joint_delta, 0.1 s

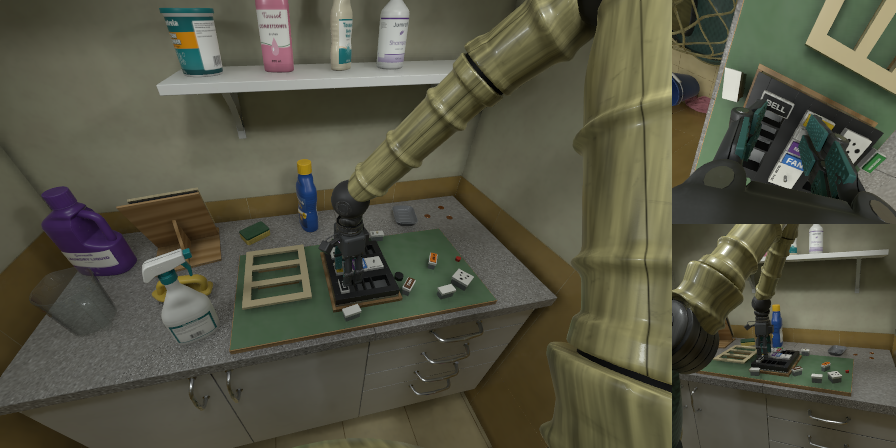R joints 142 22 19 122 -53 -37 -45, 615 -189 101, -1 0 -100, 100 9 -1, 54. Torso joints 666. Base. Head -15 38. Camera 133 -23 658, 76 -21 -61, -27 -96 0

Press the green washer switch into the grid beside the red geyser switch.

R450548555424474423281500 B500500500
